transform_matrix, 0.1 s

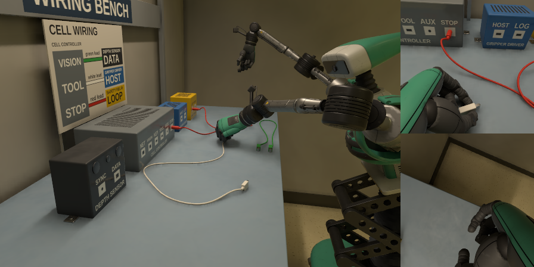R 642 -449 219, 32 67 -67, -1 -71 -71, 16, tips 17 25 107, 17 69 108, 7 44 74, -10 40 66, -21 39 59. L 626 70 13, 18 -59 -78, -95 -30 0, 2, tips 16 -35 123, 16 -61 124, 7 -44 68, -10 -41 61, -21 -40 55. Base. Camera 471 1157 370, 22 -93 -30, -97 -23 0
right matrix: 0.948 -0.011 0.319 0.642 -0.233 -0.707 0.668 -0.449 0.218 -0.708 -0.672 0.219; gripper: 0.016; thumb: 0.017 0.025 0.107; index: 0.017 0.069 0.108; middle: 0.007 0.044 0.074; ring: -0.010 0.040 0.066; little: -0.021 0.039 0.059
left matrix: 0.235 -0.955 0.182 0.626 -0.747 -0.298 -0.594 0.070 0.622 0.004 -0.783 0.013; gripper: 0.002; thumb: 0.016 -0.035 0.123; index: 0.016 -0.061 0.124; middle: 0.007 -0.044 0.068; ring: -0.010 -0.041 0.061; little: -0.021 -0.040 0.055
base: 0.000 0.000 0.000

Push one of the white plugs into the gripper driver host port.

right matrix: 0.948 -0.011 0.319 0.642 -0.233 -0.707 0.668 -0.449 0.218 -0.707 -0.672 0.219; gripper: 0.017; thumb: 0.017 0.025 0.106; index: 0.017 0.068 0.108; ring: -0.010 0.040 0.065
left matrix: 0.236 -0.955 0.182 0.627 -0.747 -0.298 -0.594 0.072 0.622 0.004 -0.783 0.014; gripper: 0.005; thumb: 0.016 -0.033 0.124; index: 0.016 -0.062 0.125; middle: 0.007 -0.044 0.070; ring: -0.010 -0.040 0.063; little: -0.021 -0.040 0.057
